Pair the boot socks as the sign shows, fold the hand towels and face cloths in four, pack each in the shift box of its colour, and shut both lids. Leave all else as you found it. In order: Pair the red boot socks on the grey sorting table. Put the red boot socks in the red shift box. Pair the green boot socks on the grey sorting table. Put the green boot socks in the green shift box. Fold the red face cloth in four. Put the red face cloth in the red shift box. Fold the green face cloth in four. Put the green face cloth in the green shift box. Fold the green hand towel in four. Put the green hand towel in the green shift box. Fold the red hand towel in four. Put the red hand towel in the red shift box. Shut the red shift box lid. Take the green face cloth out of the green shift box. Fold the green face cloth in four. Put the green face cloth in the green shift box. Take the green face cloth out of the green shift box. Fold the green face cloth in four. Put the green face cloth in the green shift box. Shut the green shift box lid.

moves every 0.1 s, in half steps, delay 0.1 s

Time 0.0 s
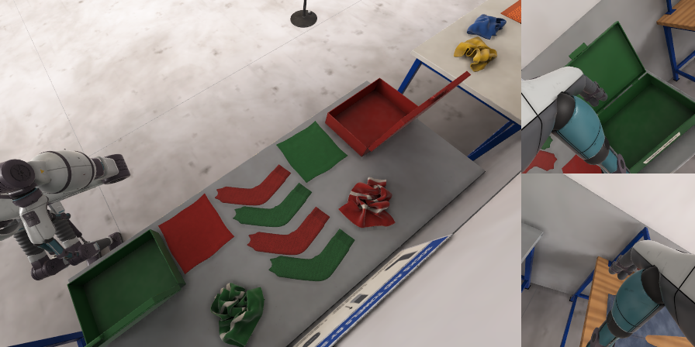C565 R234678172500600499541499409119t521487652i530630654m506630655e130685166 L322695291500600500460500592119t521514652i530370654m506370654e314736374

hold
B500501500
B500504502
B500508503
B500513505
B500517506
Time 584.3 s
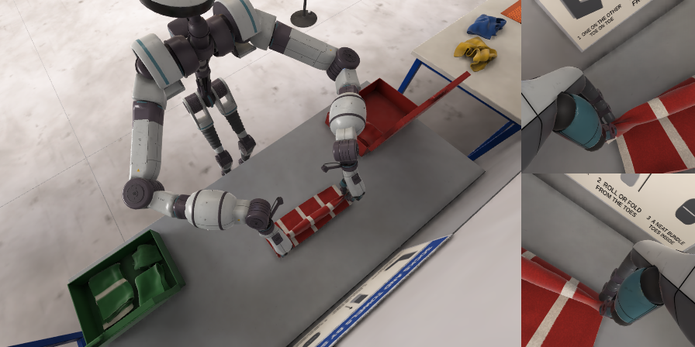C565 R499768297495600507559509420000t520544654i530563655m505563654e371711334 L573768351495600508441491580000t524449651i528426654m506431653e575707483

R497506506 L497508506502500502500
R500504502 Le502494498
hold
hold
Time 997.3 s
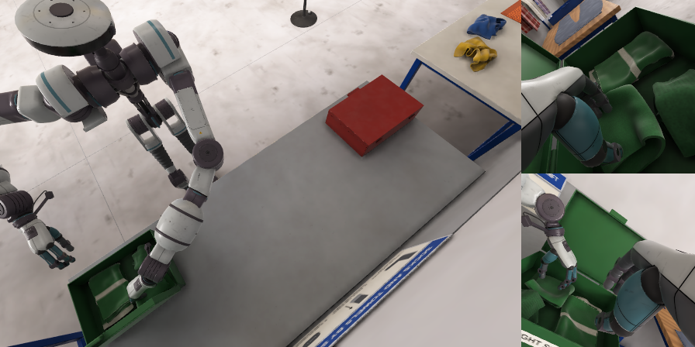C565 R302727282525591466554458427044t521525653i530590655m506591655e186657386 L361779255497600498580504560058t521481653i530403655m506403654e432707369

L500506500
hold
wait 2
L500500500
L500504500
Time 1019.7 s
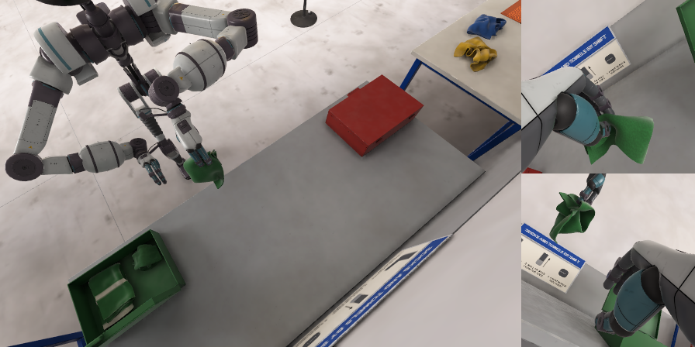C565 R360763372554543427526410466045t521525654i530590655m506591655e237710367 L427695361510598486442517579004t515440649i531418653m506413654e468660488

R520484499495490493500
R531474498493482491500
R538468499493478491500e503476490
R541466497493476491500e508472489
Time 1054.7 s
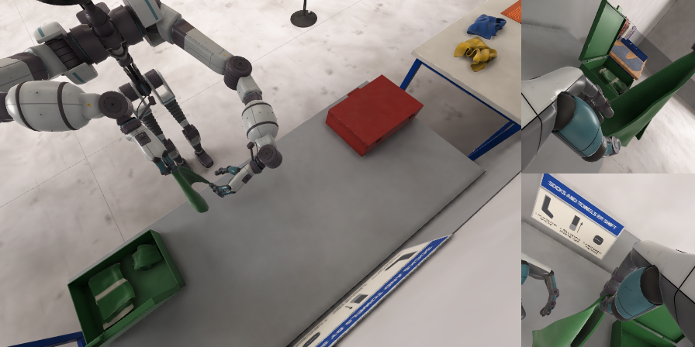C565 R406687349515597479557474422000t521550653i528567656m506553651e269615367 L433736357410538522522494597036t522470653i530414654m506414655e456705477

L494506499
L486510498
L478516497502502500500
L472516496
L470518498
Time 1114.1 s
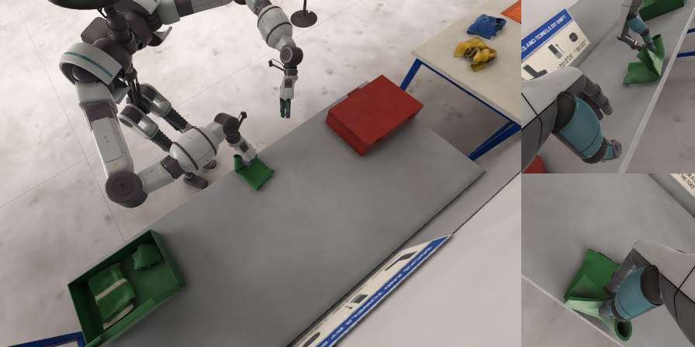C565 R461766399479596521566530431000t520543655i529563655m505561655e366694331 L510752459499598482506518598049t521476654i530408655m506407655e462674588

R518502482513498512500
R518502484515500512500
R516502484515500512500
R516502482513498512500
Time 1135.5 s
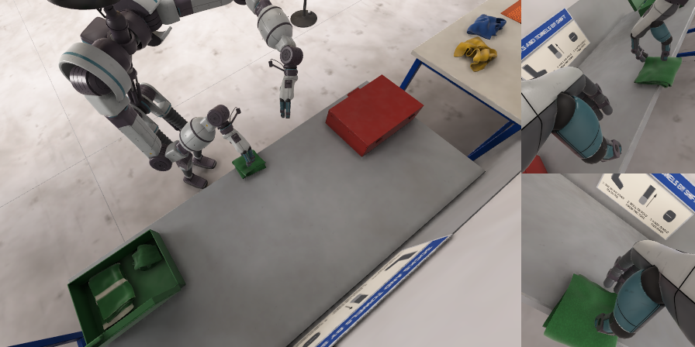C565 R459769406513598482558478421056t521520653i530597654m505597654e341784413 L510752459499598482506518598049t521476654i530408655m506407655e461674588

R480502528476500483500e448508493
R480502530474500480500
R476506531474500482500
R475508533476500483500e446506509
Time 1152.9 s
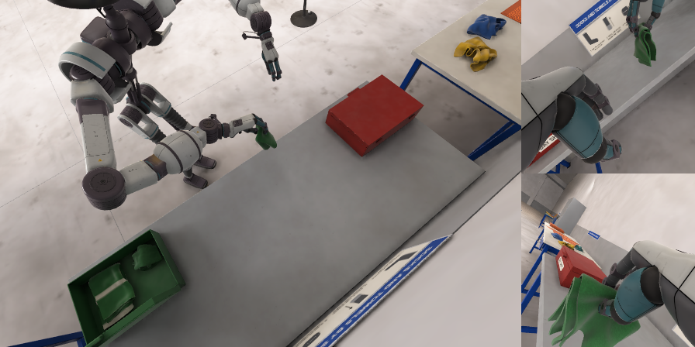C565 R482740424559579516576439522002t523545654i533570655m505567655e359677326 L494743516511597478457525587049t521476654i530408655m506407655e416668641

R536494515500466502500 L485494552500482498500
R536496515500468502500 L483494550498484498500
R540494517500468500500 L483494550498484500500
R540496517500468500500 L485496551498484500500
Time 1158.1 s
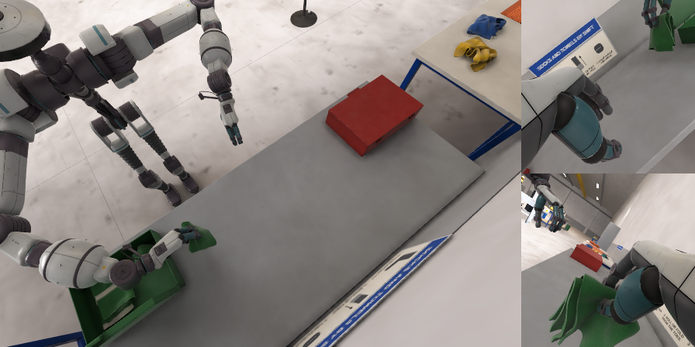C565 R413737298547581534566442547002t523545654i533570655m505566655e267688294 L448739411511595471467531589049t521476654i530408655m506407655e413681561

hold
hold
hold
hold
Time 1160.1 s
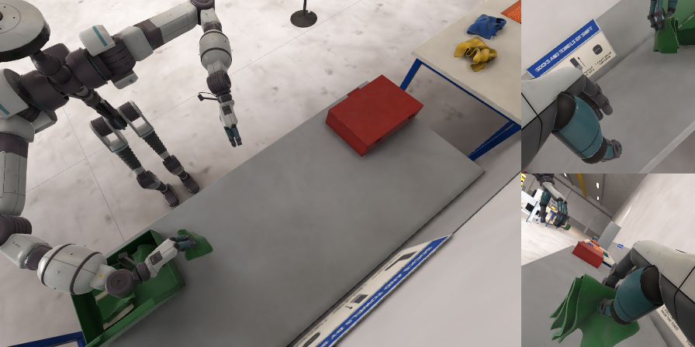C565 R408745292547582534566442548002t524545654i533570655m505566655e265693294 L448740411510595471467531589049t521476654i530408655m506407655e413681561

R482512484
R482512484500500502500
R480508485
R480506485498500502500
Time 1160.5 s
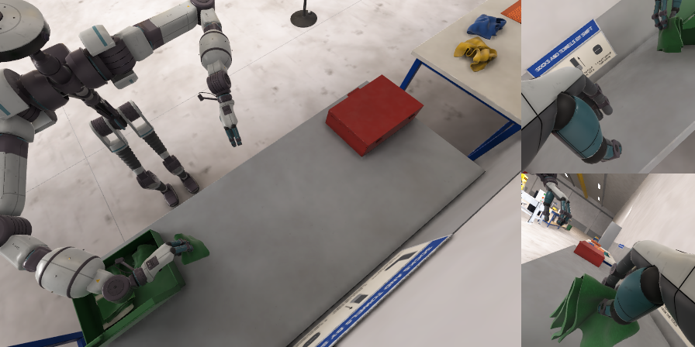C565 R405747289546582534566443548002t524545654i533570655m505566655e263694294 L448740411510595471467531589049t521476654i530408655m506407655e413681561

R478508485
R478506483
R478506483
R480504485500500502500
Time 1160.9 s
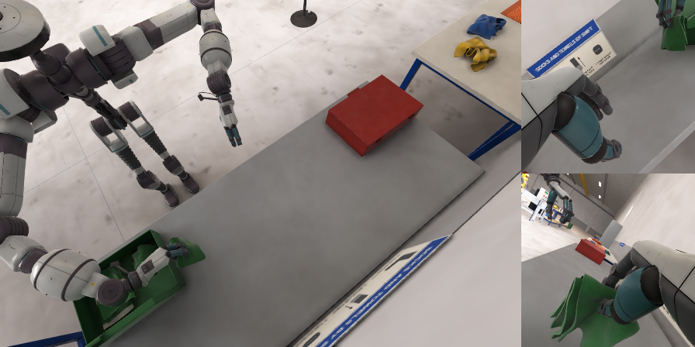C565 R400748285546582533566443549002t524545654i533570655m505566655e260694294 L448740411510595471467531589049t521476654i530408655m506407655e413681561

R480506485
R480504485
R478506483
R478504483498500502500
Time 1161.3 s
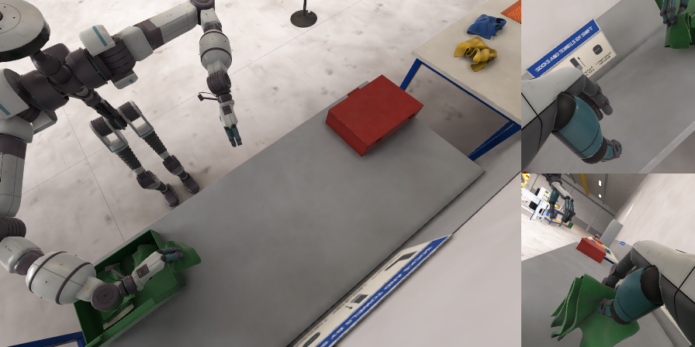C565 R395749281545583533567444549002t524545654i533570655m505566655e258694294 L448740411510595471467531589049t521476654i530408655m506407655e413681561

R478504483
R480504485
R478508485
R478506485
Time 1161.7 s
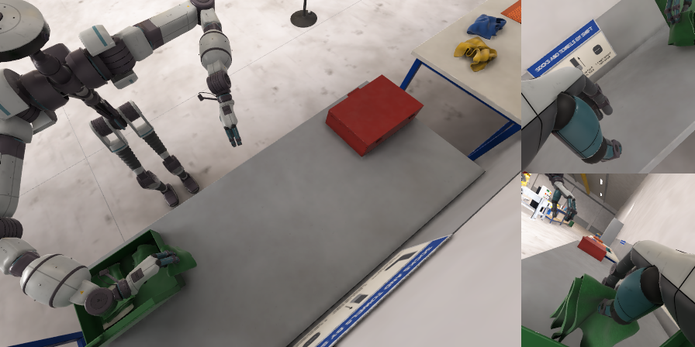C565 R391750279544583533567445549002t524545654i533570655m505566655e255694294 L448740411510595471467531589049t521476654i530408655m506407655e413681561

R478506483500500502500
R480508485
R482508485498500502500
R482510485
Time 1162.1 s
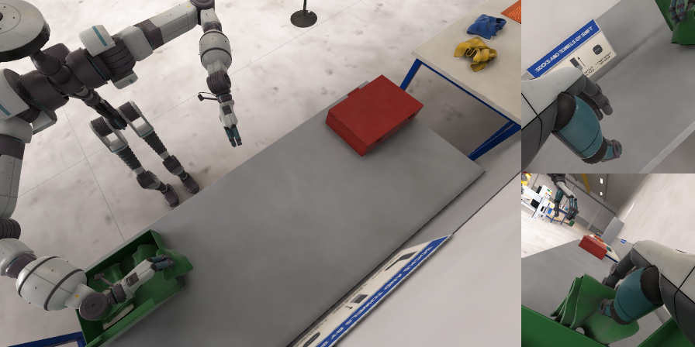C565 R387752275544584532568446550002t524545654i533570655m505566655e253694293 L448740411510595471467531589049t521476654i530408655m506407655e413681561

R480508485
R478510485500500502500
R480510485
R480512485
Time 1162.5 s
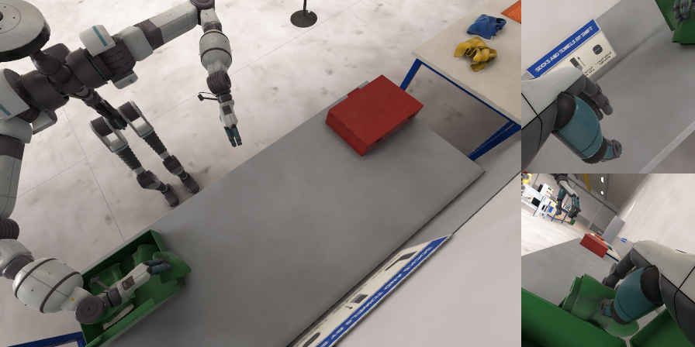C565 R382754272543585532568447550002t524545654i533570655m505566655e251695294 L448740411510595471467531589049t521476654i530408655m506407655e413681561

R480512485498500502500
R480512485
R481512487
R481514487500500502500
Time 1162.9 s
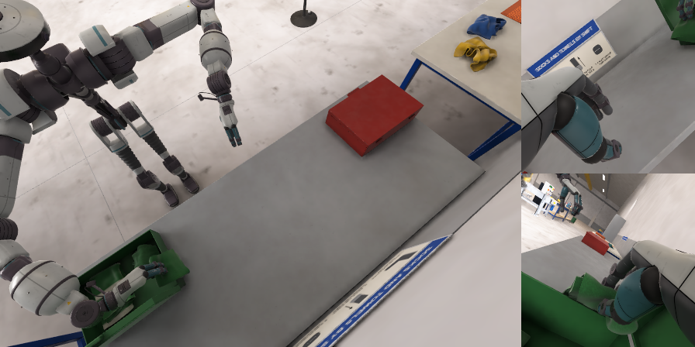C565 R378757269542585531569448550002t523545654i533570655m505566655e249695294 L448740411510595471467531589049t521476654i530408655m506407655e413681561

R481514487
R482514485498500502500
R481516487
R483514488499500504500
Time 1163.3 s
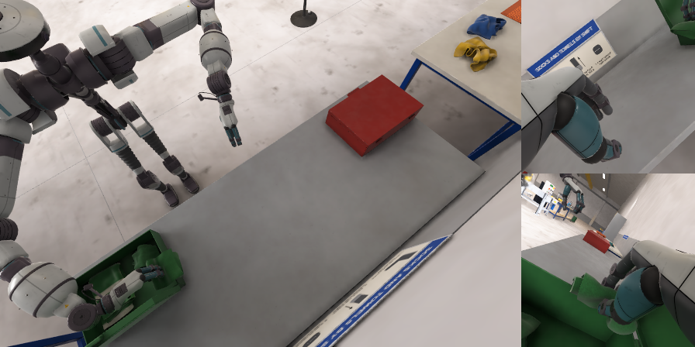C565 R374760266542586530569449551002t524545654i533570655m505566655e248696294 L448740411510595471467531589049t521476654i530408655m506407655e413681561

R483518488
R483516488498500502500
R483520488e500498500
R483518488498500502500e502498500
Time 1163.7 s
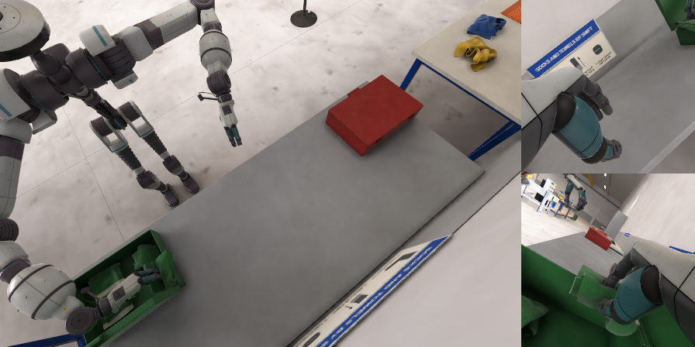C565 R370763263540587530570450551002t524545654i533570655m505566655e248697294 L448740411510595471467531589049t521476654i530408655m506407655e413681561

R487516490e502504500
R489516492
R491512495500498502500
R495506495
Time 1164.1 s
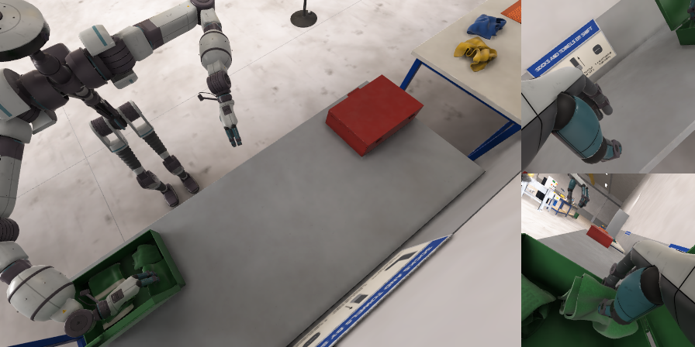C565 R368767261540587529570451552002t524545654i533570655m505566655e249698294 L448740411510595471467531589049t521476654i530408655m506407655e413681561

hold
hold
R500500500
hold
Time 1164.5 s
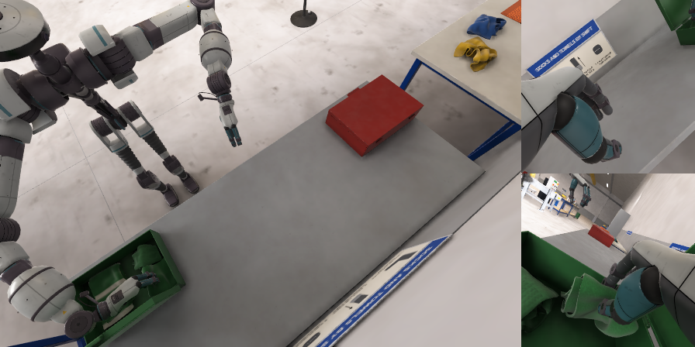C565 R367768260539587529570451552002t524545654i533570655m505566655e249698294 L448740411510595471467531589049t521476654i530408655m506407655e413681561

hold
R496500499
R492502497
R489502492
R487504490500502500500
R485506490
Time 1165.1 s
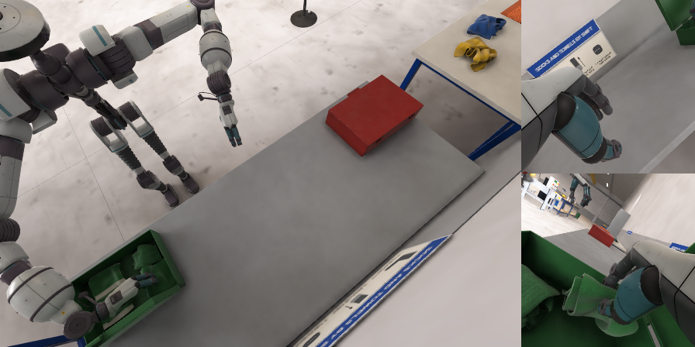C565 R365768259539587529570451552002t524545654i533570655m505566655e248698294 L448740411510595471467531589049t521476654i530408655m506407655e413681561

R485508492
R485506490498500500500
R487506490
R487508490
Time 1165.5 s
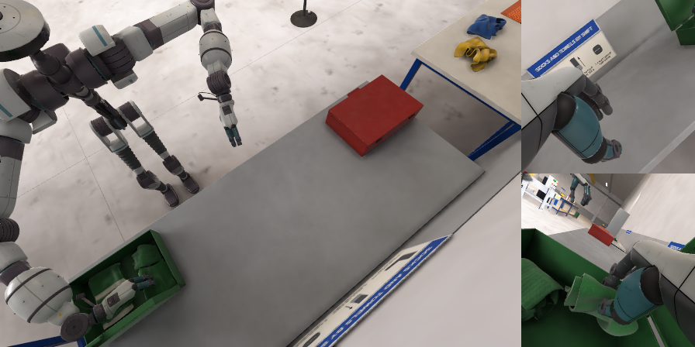C565 R362770257539587528570452552002t524545654i533570655m505566655e247699295 L448740411510595471467531589049t521476654i530408655m506407655e413681561

R487510490
R489512491
R489512492502500498500
R489514492
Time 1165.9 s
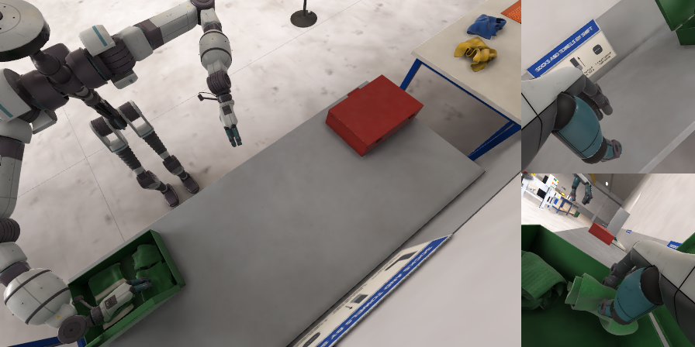C565 R360772255540587528570451552002t524545654i533570655m505566655e247701295 L448740411510595471467531589049t521476654i530408655m506407655e413681561

R491514493
R491514495
R491514495500500500500
R491514495
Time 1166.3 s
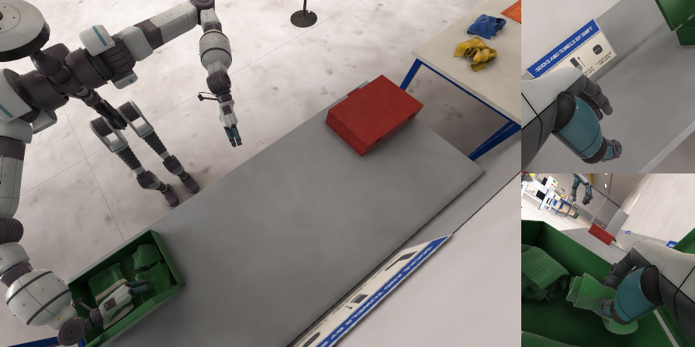C565 R358775254540587529570450551002t523545654i533570655m505566655e248703296 L448740411510595471467531589049t521476654i530408655m506407655e413681561

R491514493500500498500
R493514493
R495514495
R496510497
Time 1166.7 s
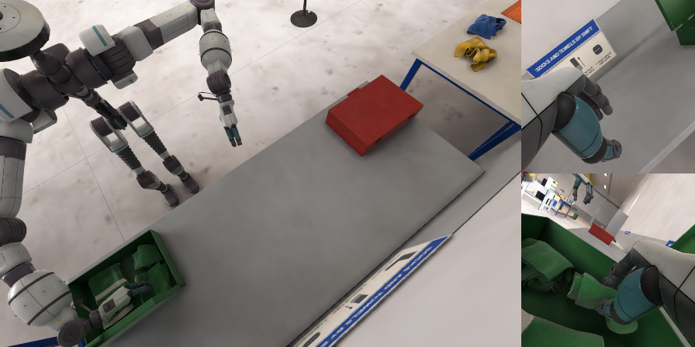C565 R356778253541586530569449551002t523545654i533570655m505566655e249705296 L448740411510595471467531589049t521476654i530408655m506407655e413681561

R496506497500500500500
hold
hold
hold
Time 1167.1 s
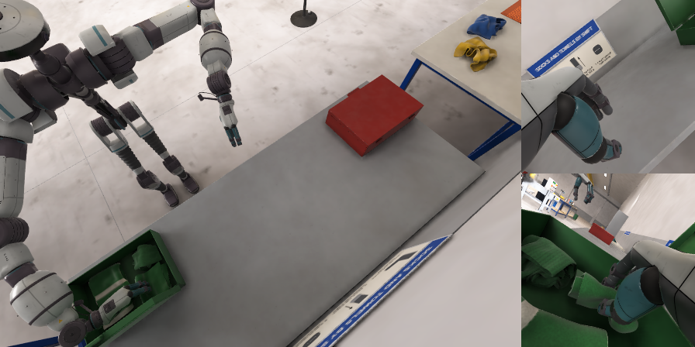C565 R355779252541586530569449551002t523545654i533570655m505566655e250705296 L448740411510595471467531589049t521476654i530408655m506407655e413681561

hold
Rt501530488i496482492m501491495
R500500500500500502500t500514494i497494496m501501497
R500498500499500504500t498496498i498507499m501511499
R502498500497500506500t499489500i498511500m501514500
R500498500497500506500t499488501i498510501m500513501
R500498502497498504500t499490501i499508501
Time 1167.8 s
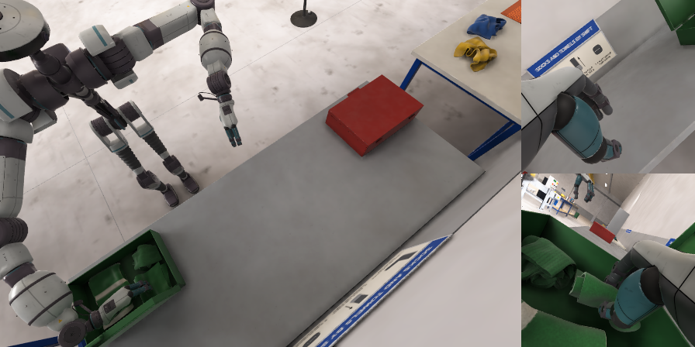C565 R356779252539588529571452552018t522539653i530578654m506578654e249704296 L448740411510595471467531589049t521476654i530408655m506407655e413681561

R500498502496500503500t500497500i500502500m500502500
R502498500495500505500i500499500m500499500
R502498500497500506500t500502500
R502496500497500504500i500499500
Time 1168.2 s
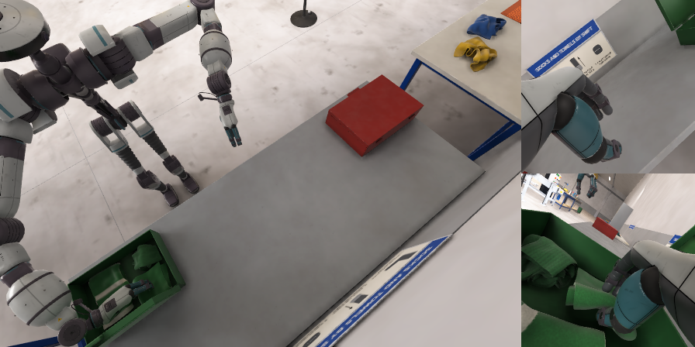C565 R355778252535590526572456553027t521534653i529582655m506582654e249702295 L448740411511595471467531589049t521476654i530408655m506407655e413681561

R498494500497500504500
R495490495497500504500
R491484493497500504500
R489478491497500504500
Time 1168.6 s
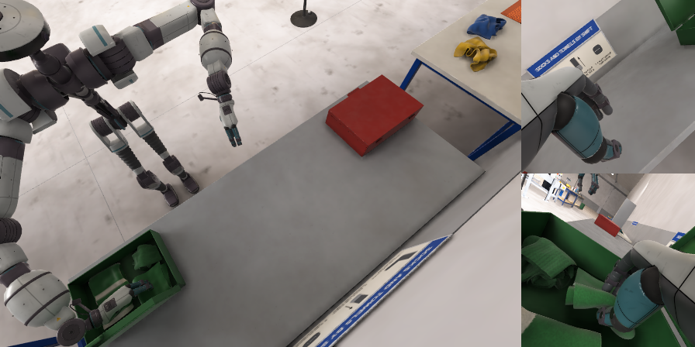C565 R355777252533591525573459554026t521535653i530581655m506582654e247699295 L448740411510595471467531589049t521476654i530408655m506407655e413681561

R487472490495500505500
R487470490495500507500
R487466492493500509500
R489462492492500511500
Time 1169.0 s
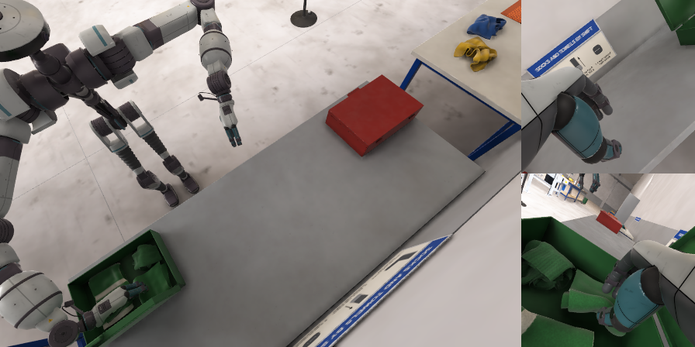C565 R352770249528594520576465555026t521535653i530581655m506582654e244693293 L448740411510595471467531589049t521476654i530408655m506407655e413681561

R491458495492500513500
R497452496490500515500e491444491
R500448498487500519500
R502442502485498522500
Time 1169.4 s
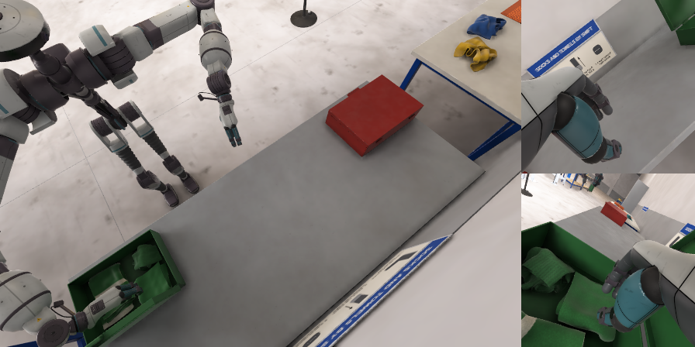C565 R350762248519597514578476557026t521535653i530581655m506582654e241682292 L448740411510595471467531589049t521476654i530408655m506407655e413681561

R507442505483498522500
R511442508483500522500
R515448510485500524500
R517452510485500522500
